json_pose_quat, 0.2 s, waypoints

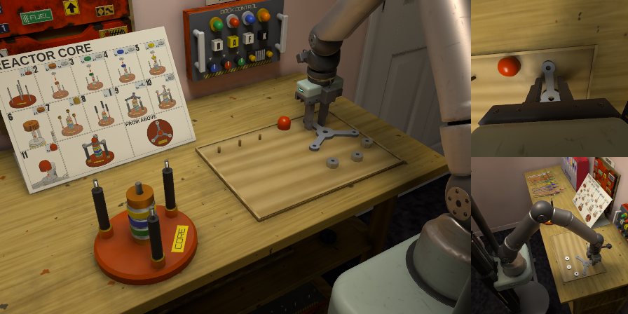R 545 -102 881, 0 0 -100, 0 -100 0, 31. Base. Camera -211 582 1479, 70 -42 -58, -51 -86 1
{"arm": {"position": [0.545, -0.102, 0.881], "rotation": [0.001, -1.000, 0.002, 0.000], "gripper": 0.031}, "base": [0.000, 0.000, 0.000]}

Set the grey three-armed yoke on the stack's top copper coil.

{"arm": {"position": [0.546, -0.103, 0.881], "gripper": 0.000}}
